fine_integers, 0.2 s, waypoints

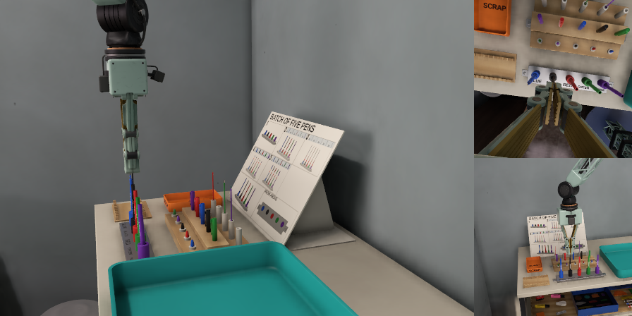R 631 -498 986, -1 1 -100, -100 -2 1, 2. Camera -449 -431 1223, 94 -28 -21, -29 -96 -1
63111,-49801,98627,22381,-22038,-126,234

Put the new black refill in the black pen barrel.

63108,-49804,96427,22384,-22041,-26,0
